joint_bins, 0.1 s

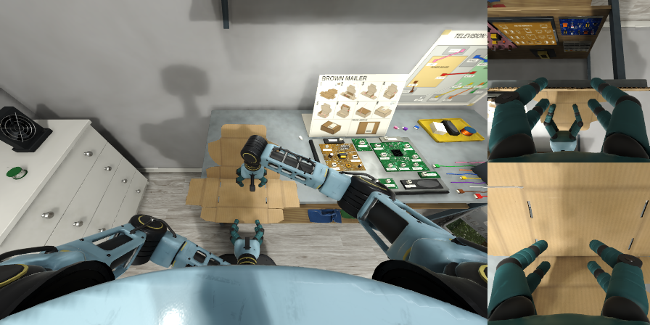R joints 46 18 -70 90 46 -91 -25, 436 -31 63, 5 1 -100, 2 100 1, 59, tips 19 -38 131, 19 38 131, -19 38 131, -19 -38 131. L joints 29 10 -119 99 -31 -103 24, 267 -12 12, 85 -1 -53, 2 100 1, 61, tips 19 39 131, 19 -38 131, -19 -39 131, -19 39 131. Torso joints 760. Base. Head 0 56. Camera 123 0 668, 56 0 -83, 0 -100 0

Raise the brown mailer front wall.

127 127 127 124 127 131 127 136 128 128 128 128 128 128 128 128 128 128 128 128 128 128 129 127 128 129 128 141 128 128 128 128 128 128 128 128 128 128 128 128 128 128 128 128 128 128
